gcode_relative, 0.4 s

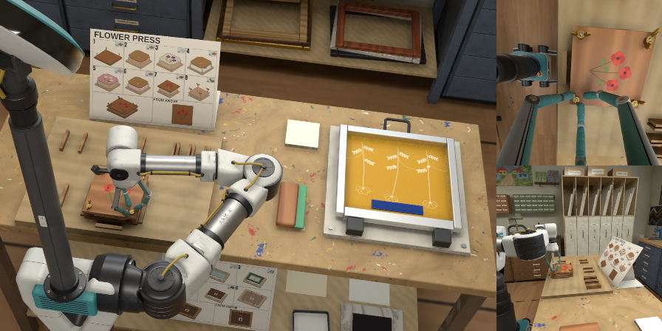R 421 -23 77, 0 0 -100, 90 -44 0, 19, tips 0 -18 200, 14 8 199, -10 10 199. Base. Camera -651 -411 1695, 62 3 -78, 12 -99 6

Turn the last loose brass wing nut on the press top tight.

G91 G1 X1.2 Y-2.0 Z0.3 A0.0 B0.2 C-15.6 S18.9
M100 (thumb) 0.0 2.2 -0.5
M100 (middle) -3.7 -2.2 0.9
